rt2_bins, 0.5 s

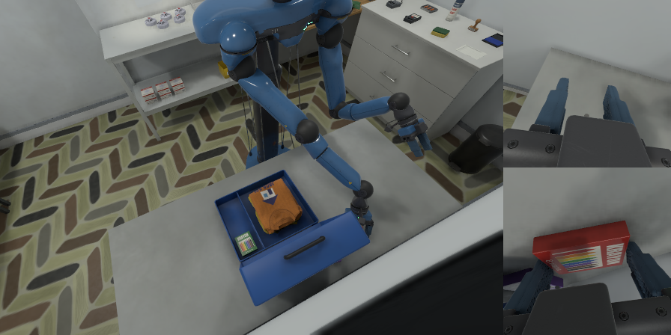R 763 -68 800, 47 -30 -83, 55 84 1, 94. L 651 300 1029, 82 8 -57, 10 -100 0, 46. Base. Camera 862 -534 1823, -52 20 -83, 46 88 -8

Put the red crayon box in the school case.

0 127 128 127 127 128 128 26 128 128 128 128 128 128 131 128 128 128
